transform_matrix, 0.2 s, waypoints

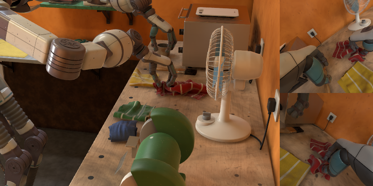R 761 62 902, 16 3 -99, 97 17 16, 20, tips 21 37 153, 30 78 154, 6 78 154. L 722 262 997, 1 -1 -100, -100 10 -1, 37, tips 21 -29 153, 30 -86 155, 6 -87 154. Base. Camera 956 -1598 1614, -16 89 -42, 98 18 1
right matrix: -0.169 0.972 0.162 0.761 0.986 0.167 0.029 0.062 0.001 0.165 -0.986 0.902; gripper: 0.020; thumb: 0.021 0.037 0.153; index: 0.030 0.078 0.154; middle: 0.006 0.078 0.154
left matrix: -0.097 -0.995 0.005 0.722 -0.995 0.097 -0.012 0.262 0.011 -0.006 -1.000 0.997; gripper: 0.037; thumb: 0.021 -0.029 0.153; index: 0.030 -0.086 0.155; middle: 0.006 -0.087 0.154
base: 0.000 0.000 0.000

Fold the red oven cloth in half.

right matrix: -0.169 0.972 0.162 0.761 0.986 0.167 0.029 0.062 0.001 0.165 -0.986 0.910; gripper: 0.024; thumb: 0.021 0.035 0.153; index: 0.030 0.081 0.154; middle: 0.006 0.081 0.154
left index: 0.030 -0.087 0.155; middle: 0.006 -0.086 0.154
